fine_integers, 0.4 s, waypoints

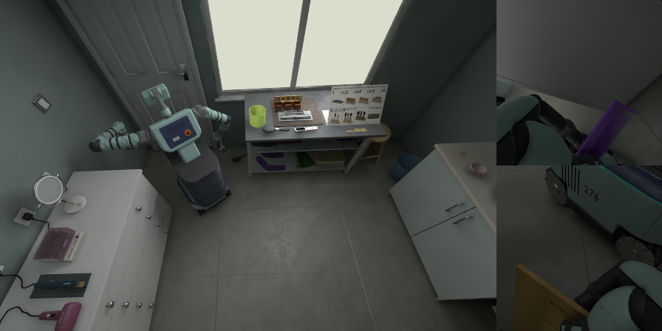R 169 -409 234, -27 -60 -76, -31 80 -52, 0, tips 12 33 105, 16 45 105, 4 45 105. L 412 350 634, 6 -24 -97, 91 -38 15, 0, tips 13 -31 104, 18 -41 105, 3 -42 105. Base. Camera -1147 208 1996, 47 -32 -82, -61 -80 -4
16897,-40925,23389,3023,-26305,8470,0,1210,3292,10463,1558,4527,10528,385,4546,10508,41208,34999,63402,24237,15910,-1199,0,1326,-3104,10401,1829,-4138,10526,326,-4164,10519,0,0,0

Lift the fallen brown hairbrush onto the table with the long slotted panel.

14902,-44492,24567,6703,-26467,6566,0,1585,5281,9643,1672,3360,9977,425,3960,10221,41205,34991,63411,24241,15915,-1221,0,1488,-4382,9921,1744,-3621,10374,369,-3724,10280,-9,3,0
